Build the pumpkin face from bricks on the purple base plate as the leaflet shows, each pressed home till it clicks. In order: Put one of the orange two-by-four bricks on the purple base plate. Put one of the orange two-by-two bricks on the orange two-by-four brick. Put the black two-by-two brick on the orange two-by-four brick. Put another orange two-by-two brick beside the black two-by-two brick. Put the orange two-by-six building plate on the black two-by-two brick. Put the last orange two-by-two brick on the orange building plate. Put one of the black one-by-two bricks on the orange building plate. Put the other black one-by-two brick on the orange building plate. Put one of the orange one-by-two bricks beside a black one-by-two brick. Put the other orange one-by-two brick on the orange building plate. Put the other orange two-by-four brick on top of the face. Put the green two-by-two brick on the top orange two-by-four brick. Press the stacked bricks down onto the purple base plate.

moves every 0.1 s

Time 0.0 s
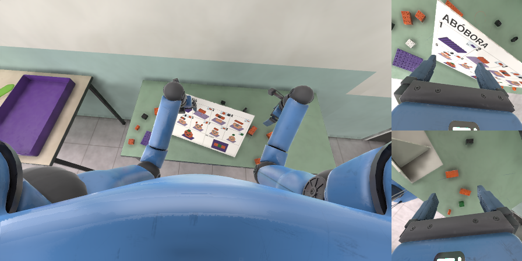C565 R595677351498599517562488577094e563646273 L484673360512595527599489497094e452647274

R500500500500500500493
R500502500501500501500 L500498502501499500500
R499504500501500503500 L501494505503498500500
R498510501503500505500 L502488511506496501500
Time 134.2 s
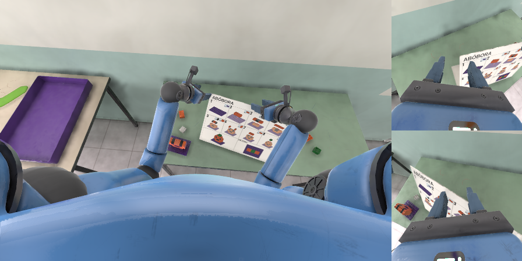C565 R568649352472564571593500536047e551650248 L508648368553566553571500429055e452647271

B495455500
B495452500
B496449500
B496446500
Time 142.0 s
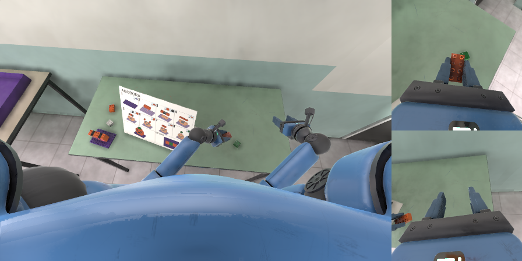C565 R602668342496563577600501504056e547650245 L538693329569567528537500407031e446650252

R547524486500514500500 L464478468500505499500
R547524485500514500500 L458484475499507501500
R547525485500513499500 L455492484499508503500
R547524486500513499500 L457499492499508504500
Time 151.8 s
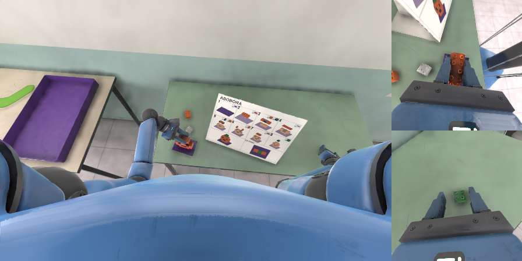C565 R681709315552562559575500434056e579646257 L484699328566572479470500405031e443650261

hold
hold
L499501498500501499500
L499503496
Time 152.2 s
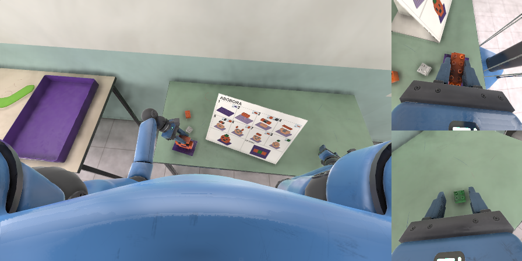C565 R681709315552562559575500434056e579646258 L484699328566572478469500405031e443650261

L499503496500500499500
L499503497500500499500
L500503499
L500503500
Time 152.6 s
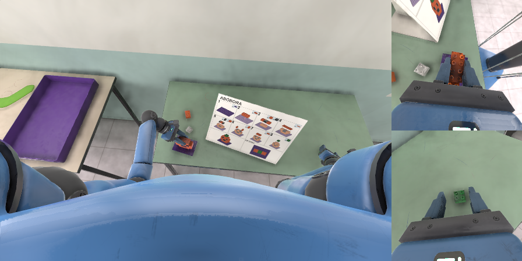C565 R681709315552562559575500434056e579646257 L484700327567571478469500405031e443650260

L500503500
L500503500
L500504499
L501507499
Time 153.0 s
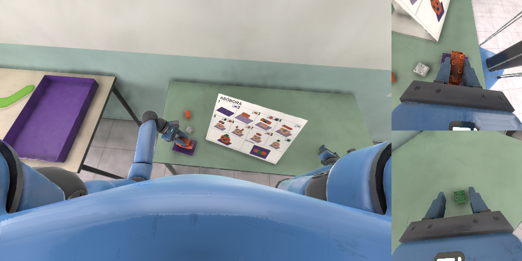C565 R681709315552562559575500434056e579646258 L484701327567571478469500405031e443650260

L502513499499500501500
L504517498499500502500
L504518498
L503516498
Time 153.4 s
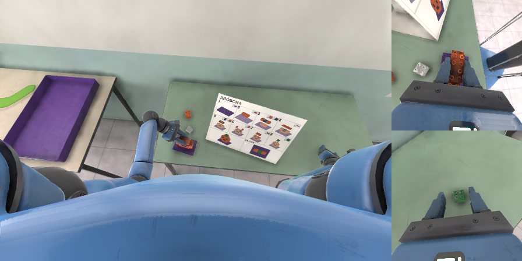C565 R681709316552561559575501434056e579646259 L484703329567571478469500405031e444650263

L501510498499500500500
L500504499
L500503499
L500502499
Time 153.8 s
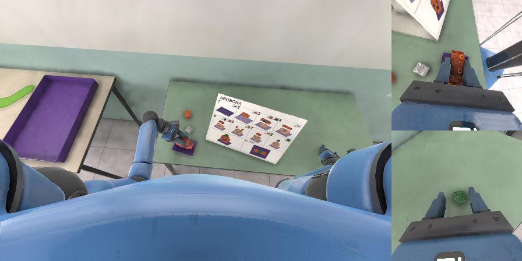C565 R681709315552562559575500434056e579646257 L484702327567571478469500405031e443650260

L500502499500500499500
hold
hold
R502505502
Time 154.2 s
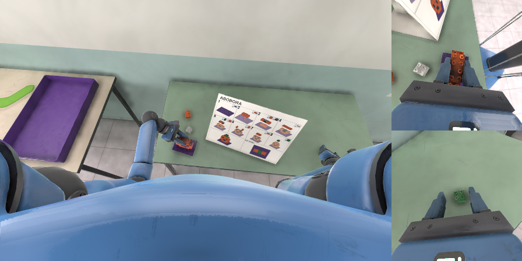C565 R681709315552562559575500434056e579646258 L484702327567571478469500405031e443650261

R505510504
R508515506
R508518507
R506516505
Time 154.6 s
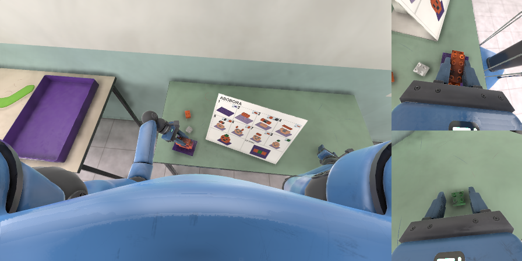C565 R684716318552561559575500434056e586643260 L484702327567571478469500405031e443650261

R502511503
R500505501
R500502500
hold
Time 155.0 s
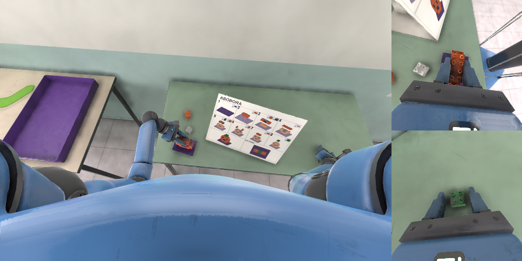C565 R684719318552562559575500434056e589641262 L484702327567571478469500405031e443650261

R500500500500500500460 L500503499500500500516
R500500500500500500460
R500500500500500500460
hold
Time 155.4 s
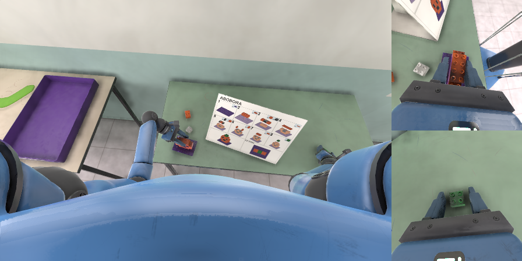C565 R685719318552561559575500434049e589641262 L484702327567571478469500405046e443650261

R499499501500500500460 L500502499
R499499501500500500465
hold
hold
R500499500 L500501499
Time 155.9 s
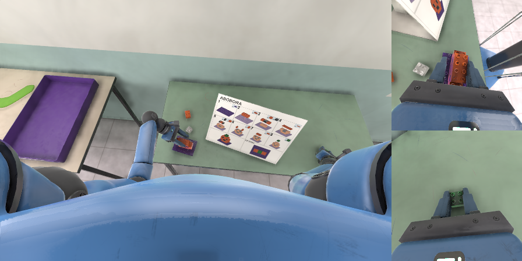C565 R684719318552561559575500434031e589641262 L484702327567571478469500405047e443650261

R500494500 L499496499
R500486500 L498490500
R499474501 L497481503
R496464503 L495476506
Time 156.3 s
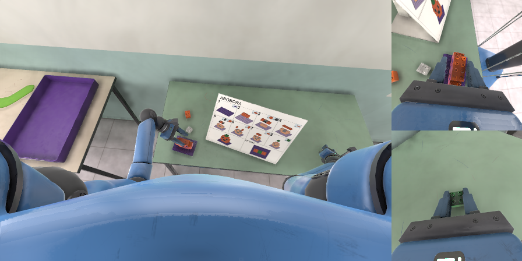C565 R684710319552562559575500434031e585643260 L483696328567571478469500405047e443650260

R490457509500499500500 L491481516
R485454514500497501500 L488490527
R483454517500497502500 L484496538
R483454519500497502500 L482497545
